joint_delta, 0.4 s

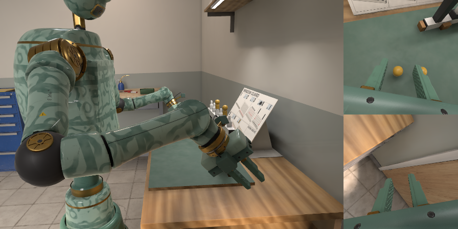R joints 19 59 -20 110 -160 71 121, 524 -388 168, 68 1 -73, 70 -32 65, 28. L joints 2 36 20 93 89 -85 -22, 456 450 85, 58 -34 -74, -50 -86 0, 46. Torso joints 411. Base. Camera 319 -891 455, 4 97 -23, 100 -5 -3

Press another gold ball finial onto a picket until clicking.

L517467482439466543431500 B500500500
